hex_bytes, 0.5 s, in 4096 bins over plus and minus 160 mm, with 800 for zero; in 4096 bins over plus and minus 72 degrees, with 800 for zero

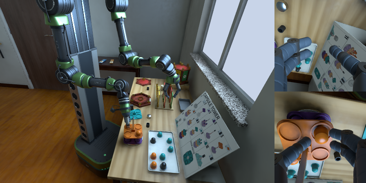R -42 618 632, 11 99 3, -15 -2 99, 31, tips 0 -24 146, 12 23 147, -12 24 147. L 242 519 794, 2 98 -21, 100 0 9, 30, tips 0 24 146, 12 -23 146, -12 -23 147. Base. Camera 722, 1 53 85, 100 -3 0

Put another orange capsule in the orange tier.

71D65C4087DB821755C11800800800800800800800800800800800800800800800C28800800800800800800800800800800800800
